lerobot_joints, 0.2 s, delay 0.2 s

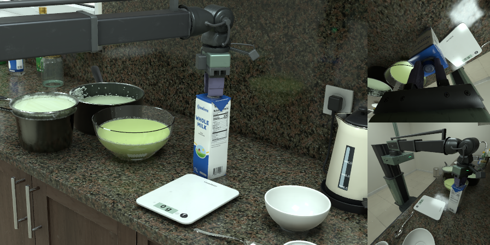R joints 14 228 228 0 -90 20, 879 -205 241, 0 0 -100, -56 -83 0, 26. Torso joints 863. Camera -286 -1144 689, 70 63 -34, 67 -74 3
{"j1.pos": 13.9, "j2.pos": 227.9, "j3.pos": 227.9, "j4.pos": -0.2, "j5.pos": -90.1, "j6.pos": 20.3, "grip.pos": 28, "t1.pos": 863.0}

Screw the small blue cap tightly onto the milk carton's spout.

{"j1.pos": 13.9, "j2.pos": 228.4, "j3.pos": 228.5, "j4.pos": -0.1, "j5.pos": -90.4, "j6.pos": 63.4, "grip.pos": 0, "t1.pos": 862.6}
